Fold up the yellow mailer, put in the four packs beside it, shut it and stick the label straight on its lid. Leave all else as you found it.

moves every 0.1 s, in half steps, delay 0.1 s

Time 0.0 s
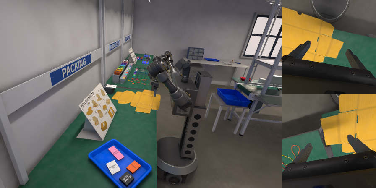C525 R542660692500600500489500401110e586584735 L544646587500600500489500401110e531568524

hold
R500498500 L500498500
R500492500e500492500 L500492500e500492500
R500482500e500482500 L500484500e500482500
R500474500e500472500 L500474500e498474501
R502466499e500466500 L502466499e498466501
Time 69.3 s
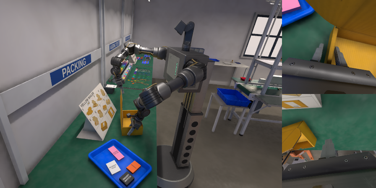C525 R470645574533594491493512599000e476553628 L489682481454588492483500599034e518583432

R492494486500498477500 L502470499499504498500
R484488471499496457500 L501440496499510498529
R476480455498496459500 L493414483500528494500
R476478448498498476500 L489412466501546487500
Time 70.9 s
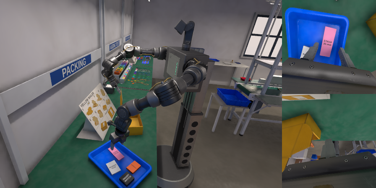C525 R465642565556583491494515599000e475554602 L475671434484597518573500568063e534565411

hold
hold
hold
hold
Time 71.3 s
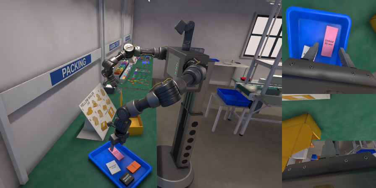C525 R465642565556583491494515599000e475554602 L475672433484597517573500568063e534565411

L498526509
R500500500 L497552513
L499564513
L499556504
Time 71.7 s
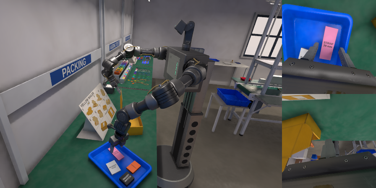C525 R465642565556583491494515599000e475554602 L474680435484597518573500568063e532571414

L498538501
L500522500500500500497
L500508500501500502496
hold
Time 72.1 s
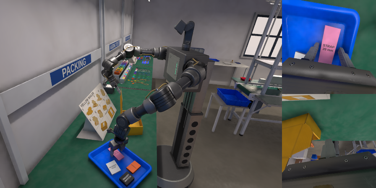C525 R465642565556583491494515599000e475554602 L474685435484597518573500568059e531575416

L502500499500500500497
hold
L500500500500500500497
hold
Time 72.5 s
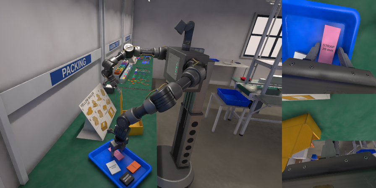C525 R465642565556583491494515599000e475554602 L474686435484597518573500568053e531575415

L500498500500500500497
hold
L501500502500500500497
hold
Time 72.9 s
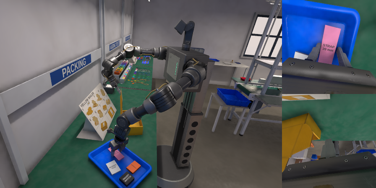C525 R465642565556583491494515599000e475554602 L474685435483597518573500568047e531575415

L500500500500500500497
hold
L500498500500500500497
hold
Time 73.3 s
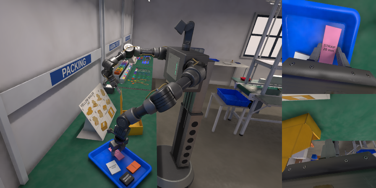C525 R465642565556583491494515599000e475554602 L474686435483597518573500568044e531575415

hold
L500496500
L500472500
L504442501
L520408511500508500500
